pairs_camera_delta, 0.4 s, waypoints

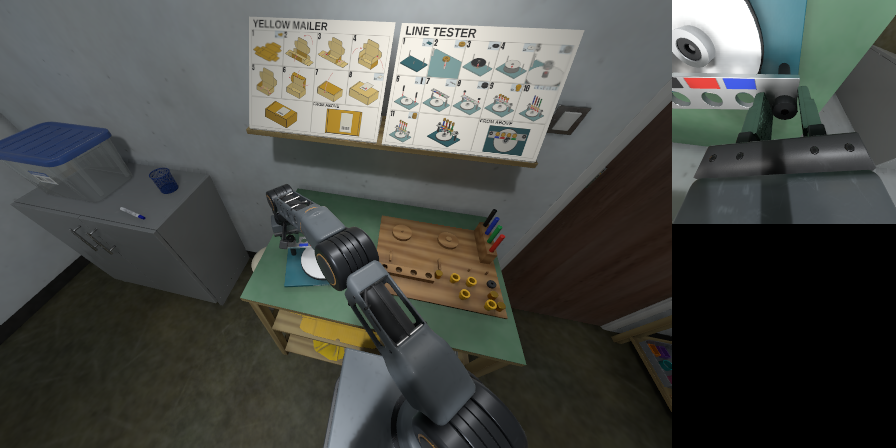R -162 50 841, 0 67 74, -97 19 -17, 34. Base. Camera 774, 0 -67 -74

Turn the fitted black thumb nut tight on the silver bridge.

position x=+0 y=+0 z=+1 rotation rx=-0.3 ry=-1.5 rz=-1.7 grip=-18 | base forward=+0 left=+0 turn_left=+0.0
